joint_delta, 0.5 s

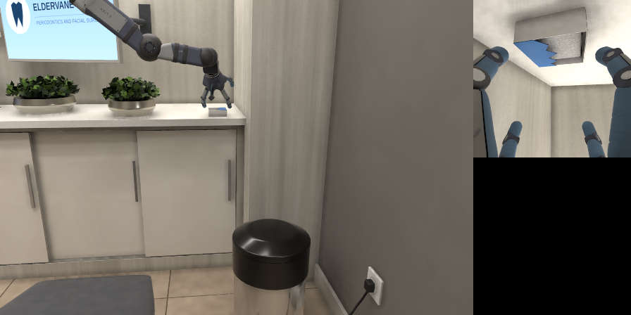R joints -9 43 49 -68 -40 -43, 510 327 852, 19 74 -64, -57 62 54, 142, tips 0 -79 147, 79 0 147, 0 79 147, -79 0 147. Torso joints 339. Base. Camera 405 -1254 1012, 11 95 -27, 99 -12 1

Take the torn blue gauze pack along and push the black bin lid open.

R450531365616552386501t500500500i500500500m500500500r500500500 B500500500
